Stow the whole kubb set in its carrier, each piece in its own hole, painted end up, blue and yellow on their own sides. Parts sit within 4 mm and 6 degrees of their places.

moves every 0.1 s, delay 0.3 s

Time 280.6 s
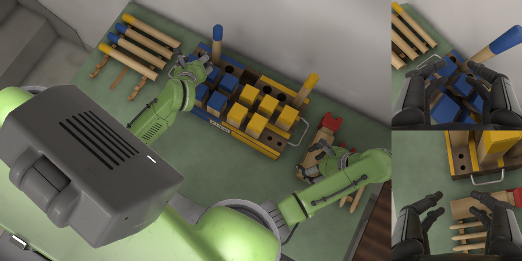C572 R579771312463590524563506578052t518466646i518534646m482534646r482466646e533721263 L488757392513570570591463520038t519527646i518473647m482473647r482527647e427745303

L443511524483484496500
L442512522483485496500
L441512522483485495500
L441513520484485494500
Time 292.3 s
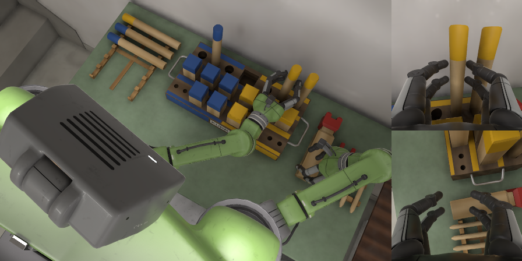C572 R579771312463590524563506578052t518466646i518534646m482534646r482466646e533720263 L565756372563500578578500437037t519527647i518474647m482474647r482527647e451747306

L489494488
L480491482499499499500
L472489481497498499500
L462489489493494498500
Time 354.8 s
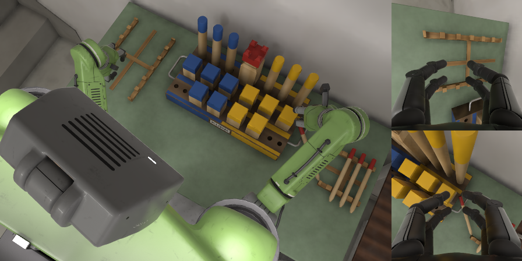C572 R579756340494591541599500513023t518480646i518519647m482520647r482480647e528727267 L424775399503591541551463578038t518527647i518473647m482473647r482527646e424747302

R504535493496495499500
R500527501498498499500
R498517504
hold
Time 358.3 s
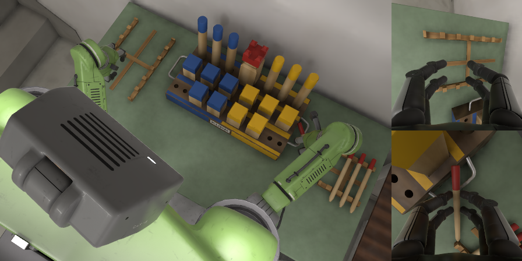C572 R584789333492597524595500532011t518487647i518513648m482513648r482486647e530735268 L424775399503591541551463578038t518527647i518473647m482473647r482527646e424746302

Rr500532481
R499494499
R499486499r500531482
R499476499
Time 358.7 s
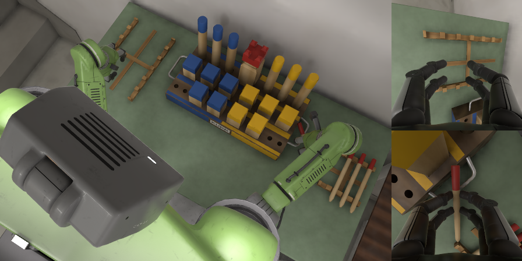C572 R584790333492597524595500532007t518488646i518511646m482511646r482488646e530735268 L424775399503591541551463578038t518527647i518473647m482473647r482527646e424746302

R500467500502500501500
R498460499507499504500
R494456498515497508500
R488458499522495512500
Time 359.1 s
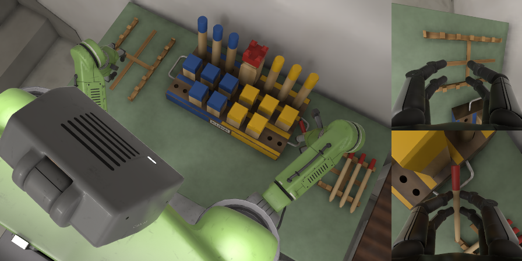C572 R584781333492597525595500532007t518488646i518511646m482511646r482488646e530732268 L424775399503591541551463578038t518527647i518473647m482473647r482527646e424746302

R482464501528493515500
R477470503531492516500
R474473503532492517500e492507486 Le500499500
R472475502532492517500
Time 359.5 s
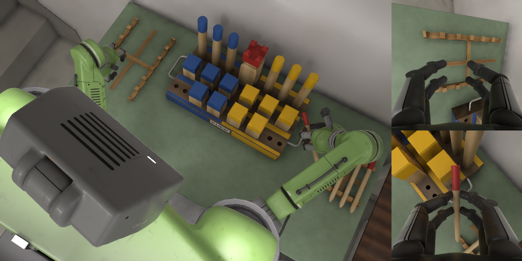C572 R578763334476583550592504539007t518488646i518511646m482511646r482488646e529728263 L424775399503591541551463578038t518527647i518473647m482473647r482527646e424746302

R471475501532493517500
R472477500531493517500
R473480498530493516500
R476489497527495514500
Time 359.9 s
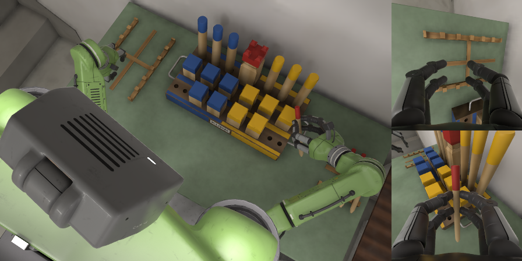C572 R568753335456552573587505549007t518488646i518511646m482511646r482488646e527730259 L424775399503591541551463578038t518527647i518473647m482473647r482527646e424746302

R480503496522497512500
R486514497514498508500
R493518498507498504500
R498514499502499501500
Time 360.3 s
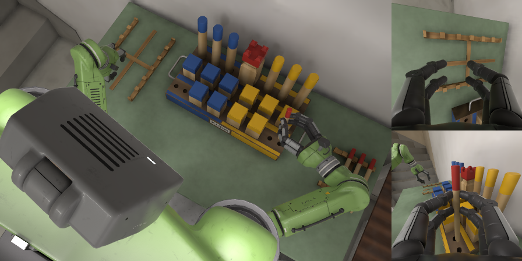C572 R557746335443510582582501557007t518488646i518511646m482511646r482488646e522733256 L424775399503591541551463578038t518527647i518473647m482473647r482527646e424746302

hold
R500501499
hold
hold
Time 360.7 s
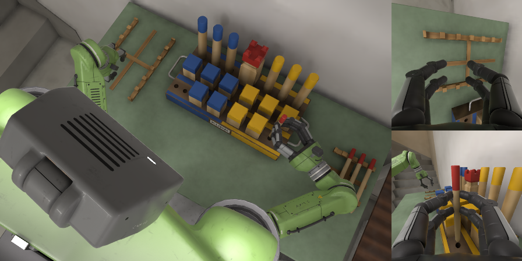C572 R555752335441500581581500559007t518488646i518511646m482511646r482488646e521736256 L424775399503591541551463578038t518527647i518473647m482473647r482527646e424746302

R499502500
R499504500
R499505500499500500500
R499505500
R499506500
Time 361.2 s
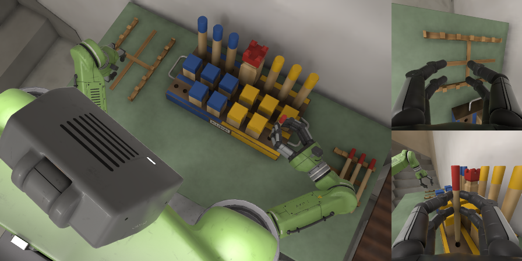C572 R555752335441500581581500559007t518488646i518511646m482511646r482488646e521736256 L424775399503591541551463578038t518527647i518473647m482473647r482527646e424746302

R499506499500500499500
R499506499
R499506499
R499508499t500523487m500469482
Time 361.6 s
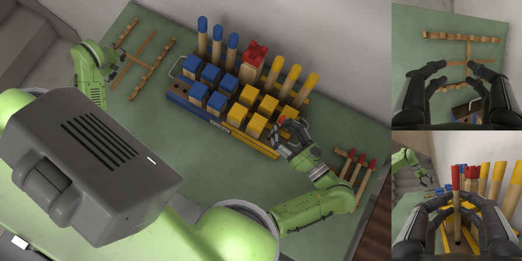C572 R555755335441501581581500559007t518488646i518511646m482511646r482488646e522737256 L424775399503591541551463578038t518527647i518473647m482473647r482527646e424746302

R499510499
R499512499
R500513499
R500513499
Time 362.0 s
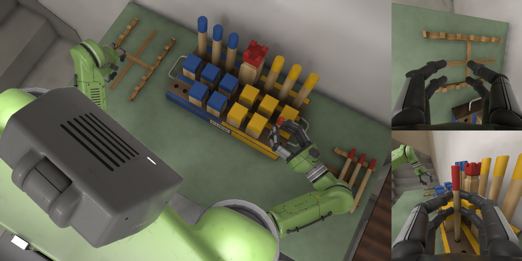C572 R554759335441501581581500559007t518488646i518511646m482511646r482488646e522738256 L424775399503591541551463578038t518527647i518473647m482473647r482527646e424746302

R499511499
R499508499
R499505499
hold
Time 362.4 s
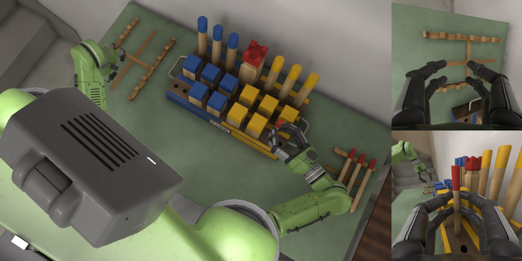C572 R554764335441501581581500559007t518488646i518511646m482511646r482488646e524739257 L424775399503591541551463578038t518527647i518473647m482473647r482527646e424746302

R499501499
hold
hold
Rt500512495i500482492m500483493r500517493
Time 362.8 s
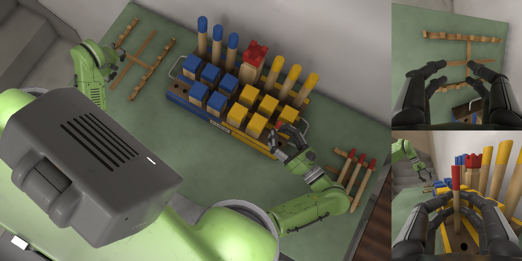C572 R554765335441501581581500559007t518488646i518511646m482511646r482488646e524739257 L424775399503591541551463578038t518527647i518473647m482473647r482527646e424746302

Rt499500500i500499500m500499500r500501500
Rt500499500i500501500m500501500r500499500
Rt500499500i500501500m500501500r500499500
Rt500499499i500501499m500501499r500499499
Rt500498499i500502499m500502499r500498499
Rt500495500i500506500m500506500r500495500
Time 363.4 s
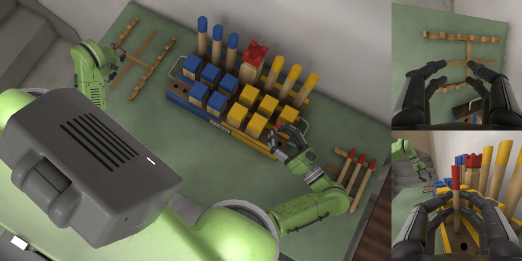C572 R554766335441501581581500559012t518486647i518514647m482514647r482486647e524739257 L424775399503591541551463578038t518527647i518473647m482473647r482527646e424746302

Rm500505500
hold
Rm500501500
R503498496
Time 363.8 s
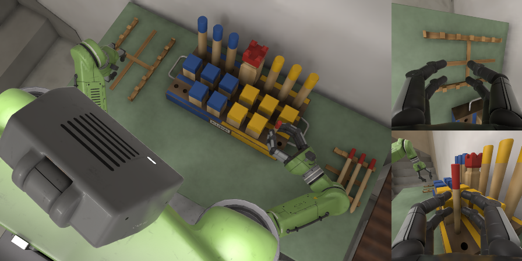C572 R554766335441501581581500559019t518482646i518517647m482517646r482483646e524739257 L424775399503591541551463578038t518527647i518473647m482473647r482527646e424746302

R507495489
R513490481
R517484474
R517472477
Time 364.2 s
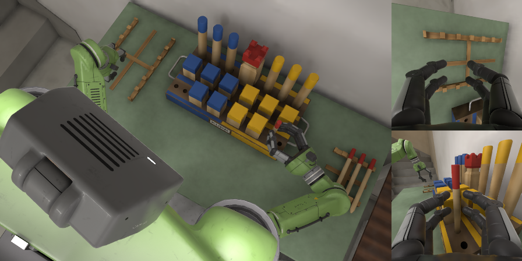C572 R555765334441501581581500559023t518481646i518520647m482519646r482481646e524739257 L424775399503591541551463578038t518527647i518473647m482473647r482527646e424746302

R511458486
R503449497
R495449505
R491456508
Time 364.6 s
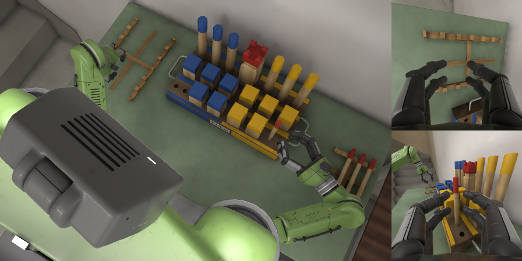C572 R562757325442501581581500558023t518481646i518520647m482519646r482481646e526736256 L424775399503591541551463578038t518527647i518473647m482473647r482527646e424746302

R491464507
R494475505
R497488502
hold
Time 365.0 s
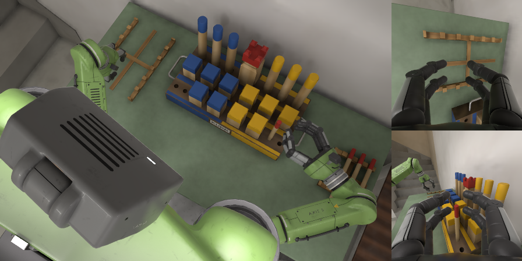C572 R560736327442502581581500558023t518481646i518520647m482519646r482481646e523731255 L424775399503591541551463578038t518527647i518473647m482473647r482527646e424746302

hold
B500501500
B500508500
B500521500
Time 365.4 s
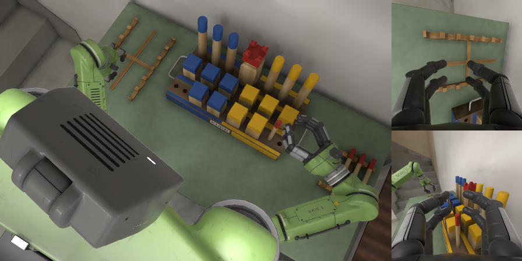C572 R559733328441501581581500559023t518481646i518520647m482519646r482481646e522730255 L424775399503591541551463578038t518527647i518473647m482473647r482527646e424746302

B500536499
B500547499
B499554499
B499555500
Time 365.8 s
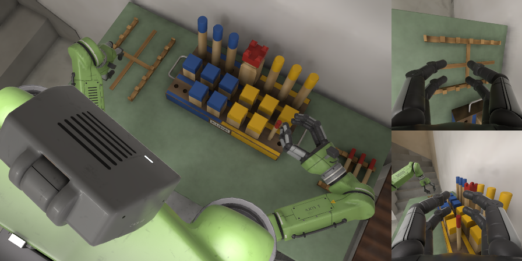C572 R556733330441500581581500559023t518481646i518520647m482519646r482481646e519730257 L420775401503591541551463578038t518527647i518473647m482473647r482527646e421746304

B500551499
B500541499
B500529499
B500514500
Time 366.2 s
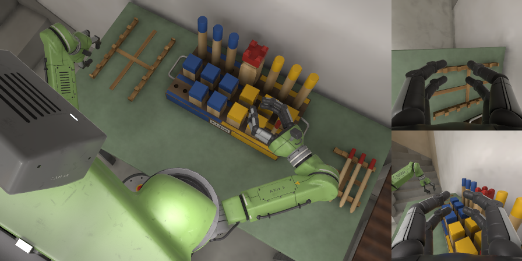C572 R534732342442502581581500558023t518481646i518520647m482519646r482481646e500730267 L399776413504591541551463578038t518527647i518473647m482473647r482527646e402746314

hold
hold
hold
hold
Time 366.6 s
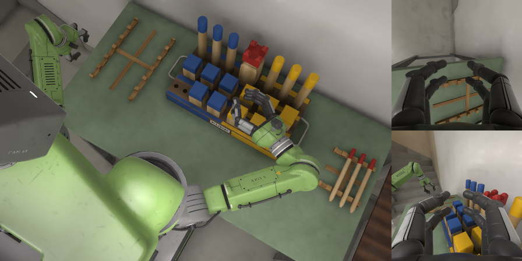C572 R526732347442501581581500558023t518481646i518520647m482519646r482481646e490730274 L391776419504591541551463578038t518527647i518473647m482473647r482527646e391746321

hold
hold
hold
hold
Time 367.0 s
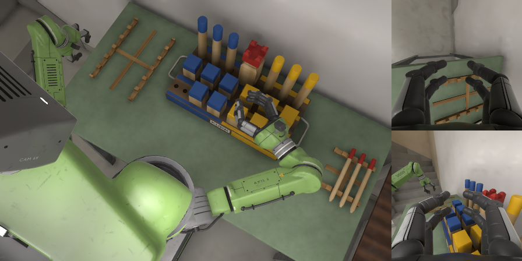C572 R527733346442501581581500558023t518481646i518520647m482519646r482481646e490730273 L392775418503591541551463578038t518527647i518473647m482473647r482527646e391746321

hold
R510501500497501499500i500499499
R519502502494501499500
R529503503490503498500
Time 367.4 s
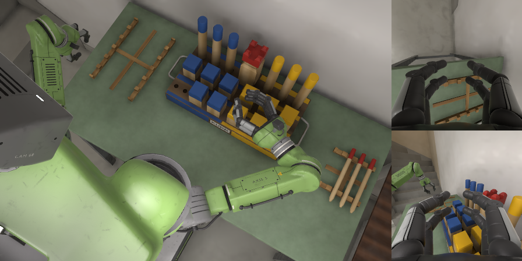C572 R527733346442501581581500558023t518481646i518520647m482519646r482481646e490730274 L391775418504591541551463578038t518527647i518473647m482473647r482527646e391746321

R536505503487505498500
R544506500483507497500
R549507497479510497500
R550508494476513496500
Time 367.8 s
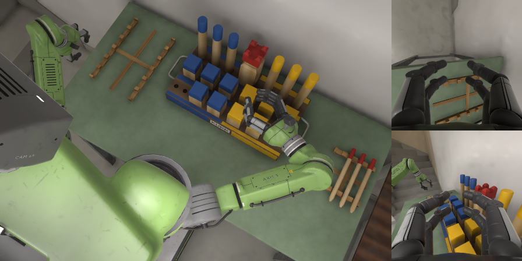C572 R536734348444511582583504556022t518481646i518519646m482519646r482481646e496729275 L391775418504591541551463578038t518527647i518473647m482473647r482527646e391746321

R550510491474515496500
R548513487474516495500
R545516485474517495500
R543520483474517495500
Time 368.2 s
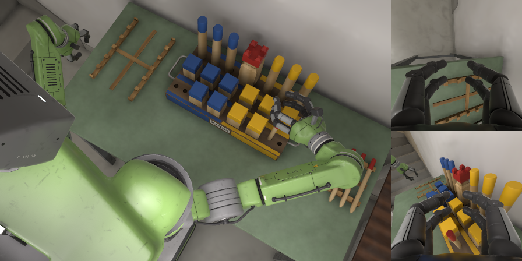C572 R557739347457538582590516541022t518481646i518519646m482519646r482481646e508724277 L392775418503591541551463578038t518527647i518473647m482473647r482527646e391746321

R541523482474517495500
R539525481473517495500
R538525479473517494500
R537525478474517494500
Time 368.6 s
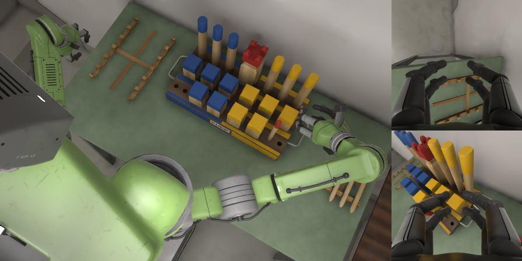C572 R579748339479571567598520509022t518481646i518519646m482519646r482481646e519719280 L391775418504591541551463578038t518527647i518473647m482473647r482527646e391746321

R536526477474518494500
R535527476474518493500e514503514 Le500499500
R534527476474517493500e514504515 Le500498500
R532528476475516493500
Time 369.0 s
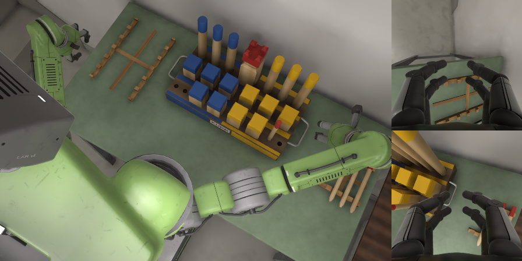C572 R596760330497592539597511479022t518481646i518519646m482519646r482481646e525718284 L391775418503591541551463578038t518527647i518473647m482473647r482527646e391746321

R529529477477515493500
R522530480481512493500
R515530485487508494500
R509527491493504496500
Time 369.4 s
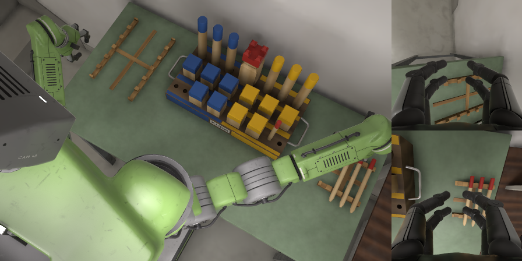C572 R610772319510599505590493457022t518481646i518519646m482519646r482481646e532718290 L392775418503591541551463578038t518527647i518473647m482473647r482527646e391746320

R504522495497502498500
R500513498
hold
hold
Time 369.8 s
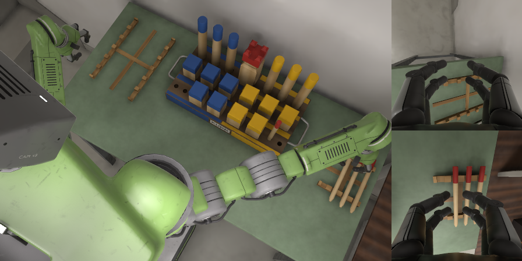C572 R615783315514599491586483452022t518481646i518519646m482519646r482481646e535719292 L392775418503591541551463578038t518527647i518473647m482473647r482527646e391745320

R499499499
R499500499e500494500 Le500493499
R499506499
R500513499501501499500
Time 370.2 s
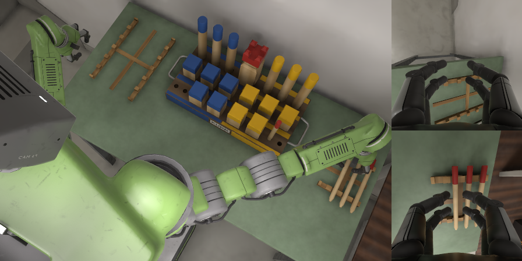C572 R615785315515598491586483452022t518481646i518519646m482519646r482481646e534720292 L391775418503591541551463578038t518527647i518473647m482473647r482527646e391746320

R500519499
R501518499500501499500
R501516499
R501511499
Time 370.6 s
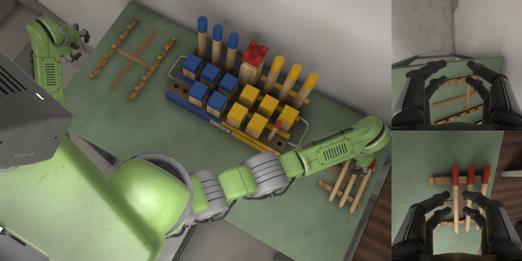C572 R616789315515599492585483451022t518481646i518519646m482519646r482481646e534719292 L391775418503591541551463578038t518527647i518473647m482473647r482527646e391744320

hold
R499500499
hold
hold
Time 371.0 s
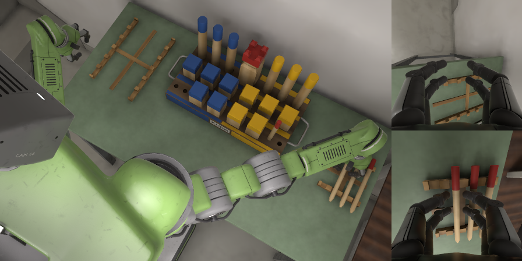C572 R616795314515598491585482450022t518481646i518519646m482519646r482481646e536719292 L392775418503591541551463578038t518527647i518473647m482473647r482527646e391744320

hold
hold
hold
R498498500
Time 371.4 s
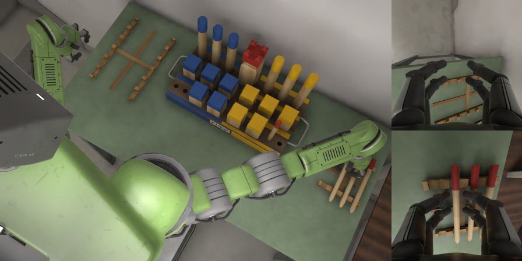C572 R616795314516598491585482450022t518481646i518519646m482519646r482481646e536719292 L391775418503591541551463578038t518527647i518473647m482473647r482527646e391744320

hold
hold
hold
Rt500502500i500499500m500498500r500502500
